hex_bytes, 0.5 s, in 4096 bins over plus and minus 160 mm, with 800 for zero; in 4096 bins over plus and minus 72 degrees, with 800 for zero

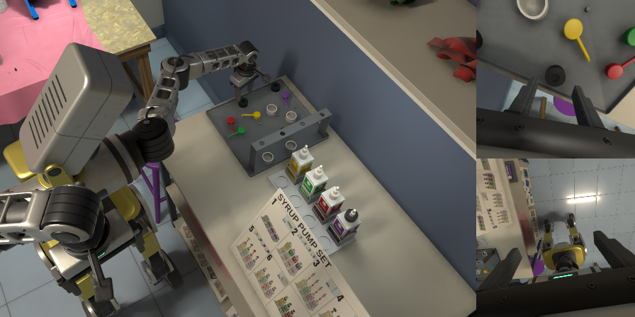R -191 716 233, 0 100 0, -79 0 -62, 110. L 71 1234 1074, 0 100 0, -71 0 -70, 52. Base. Camera 1302, 3 84 54, 100 -4 0

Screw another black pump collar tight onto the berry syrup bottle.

8008008008008008000007FF8098EB800800800873800800800
